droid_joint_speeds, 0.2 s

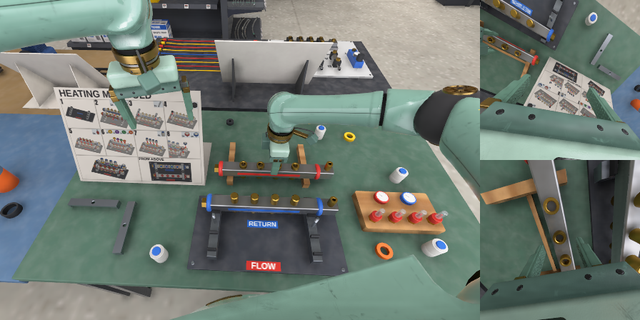R joints 75 37 -97 86 101 -84 2, 480 -212 86, 0 0 -100, -96 27 0, 60. L joints 105 18 -100 83 134 -103 96, 491 66 314, 0 0 -100, 0 100 0, 110. Torso joints 450. Base. Camera 107 -17 629, 59 -14 -79, -23 -97 0

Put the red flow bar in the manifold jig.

[-0.24, -0.13, 0.00, -0.28, -0.21, 0.23, -0.18, 0.46, 0.00, 0.00, 0.00, -0.01, 0.00, 0.00, -0.01, 0.00, 0.000, 0.000, 0.000, 0.00]
